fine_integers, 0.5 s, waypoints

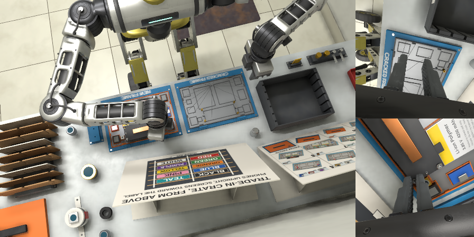R 404 -83 25, 0 1 -100, -93 36 1, 7. L 310 255 111, 0 0 -100, 100 -1 0, 25. Base. Camera 668 -67 989, -29 5 -96, 25 97 -2
40401,-8293,2515,-17832,25860,118,739,31001,25543,11104,-22253,-22132,29,2493,0,0,0

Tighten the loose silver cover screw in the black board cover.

40423,-8401,2413,-2701,31276,70,0,31014,25525,11104,-22242,-22113,7,2493,-8,-4,-3
